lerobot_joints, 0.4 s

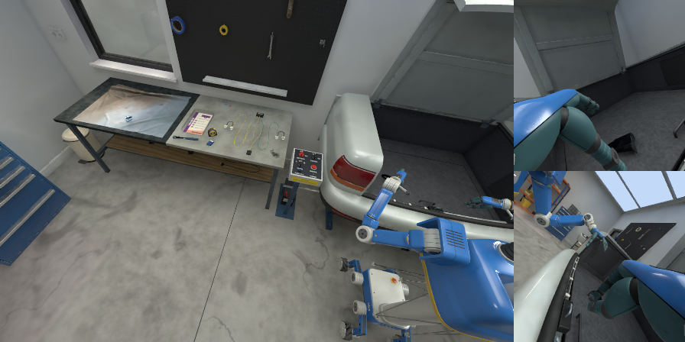R joints 14 51 7 112 104 -78 -44, 482 -230 663, 13 40 -91, 28 87 42, 0, tips 15 36 125, 16 56 126, 7 45 63. L joints 12 32 10 125 63 -67 10, 540 191 693, 30 -55 -78, -84 24 -49, 96, tips 16 13 122, 21 -106 124, 5 -106 125. Torso joints 549. Base. Camera -428 1024 1705, 62 7 -78, 21 -97 8
{"right_j1.pos": 13.7, "right_j2.pos": 50.6, "right_j3.pos": 6.8, "right_j4.pos": 112.0, "right_j5.pos": 104.0, "right_j6.pos": -78.2, "right_j7.pos": -44.2, "right_grip.pos": 0, "right_thumb_x.pos": 15.3, "right_thumb_y.pos": 36.4, "right_thumb_z.pos": 124.7, "right_index_x.pos": 15.9, "right_index_y.pos": 56.4, "right_index_z.pos": 126.0, "right_middle_x.pos": 6.6, "right_middle_y.pos": 44.7, "right_middle_z.pos": 63.4, "left_j1.pos": 11.9, "left_j2.pos": 32.0, "left_j3.pos": 10.3, "left_j4.pos": 125.5, "left_j5.pos": 63.2, "left_j6.pos": -66.8, "left_j7.pos": 9.7, "left_grip.pos": 100, "left_thumb_x.pos": 15.6, "left_thumb_y.pos": 12.6, "left_thumb_z.pos": 122.5, "left_index_x.pos": 20.9, "left_index_y.pos": -106.0, "left_index_z.pos": 124.1, "left_middle_x.pos": 4.5, "left_middle_y.pos": -105.8, "left_middle_z.pos": 124.9, "t1.pos": 549.3, "forward.pos": 0.0, "left.pos": 0.0, "turn_left.pos": 0.0}

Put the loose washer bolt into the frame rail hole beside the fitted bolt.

{"right_j1.pos": 13.1, "right_j2.pos": 50.8, "right_j3.pos": 7.4, "right_j4.pos": 113.1, "right_j5.pos": 104.1, "right_j6.pos": -78.0, "right_j7.pos": -43.7, "right_grip.pos": 0, "right_thumb_x.pos": 16.1, "right_thumb_y.pos": 43.8, "right_thumb_z.pos": 122.5, "right_index_x.pos": 17.0, "right_index_y.pos": 48.6, "right_index_z.pos": 123.0, "right_middle_x.pos": 6.6, "right_middle_y.pos": 44.7, "right_middle_z.pos": 63.5, "left_j1.pos": 11.4, "left_j2.pos": 32.1, "left_j3.pos": 10.8, "left_j4.pos": 126.3, "left_j5.pos": 63.6, "left_j6.pos": -67.0, "left_j7.pos": 9.9, "left_grip.pos": 99, "left_thumb_x.pos": 15.2, "left_thumb_y.pos": 13.0, "left_thumb_z.pos": 122.9, "left_index_x.pos": 20.8, "left_index_y.pos": -106.4, "left_index_z.pos": 124.1, "left_middle_x.pos": 4.9, "left_middle_y.pos": -105.4, "left_middle_z.pos": 125.6, "t1.pos": 549.3, "forward.pos": -12.5, "left.pos": 3.0, "turn_left.pos": 0.0}
